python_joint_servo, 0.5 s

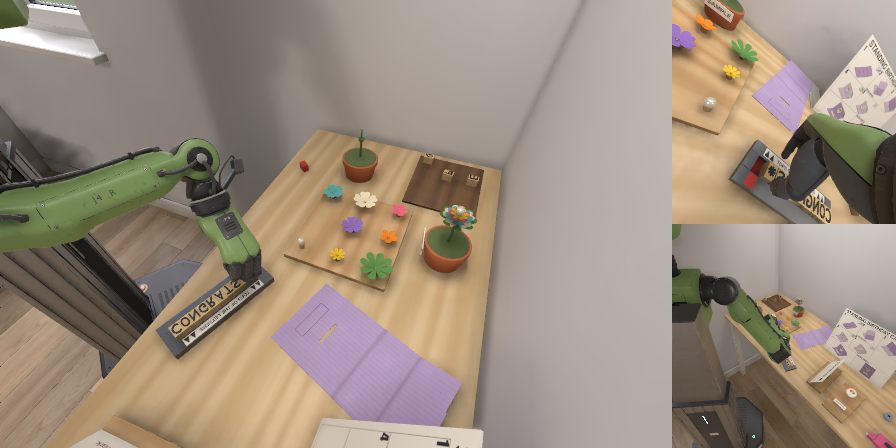R joints -23 35 112 -94 84, 264 -410 53, -21 4 -98, 25 -96 -9, 20, tips 15 23 124, 15 71 125, 6 43 74, -10 40 66. Torso joints 828. Base. Camera 237 -799 565, 36 57 -74, 85 -53 -1
arm.servo_j([-0.409, 0.619, 1.957, -1.634, 1.474])
arm.gripper.move(0.020)
arm.move_thumb(0.015, 0.023, 0.124)
arm.move_index(0.015, 0.071, 0.125)
arm.move_middle(0.006, 0.043, 0.074)
arm.move_ring(-0.010, 0.040, 0.066)
torso.move(0.828)
base.move(0.000, 0.000, 0.000)

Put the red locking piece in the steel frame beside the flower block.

arm.servo_j([-0.381, 0.635, 1.945, -1.672, 1.530])
arm.move_middle(0.006, 0.044, 0.074)
arm.move_ring(-0.010, 0.040, 0.065)
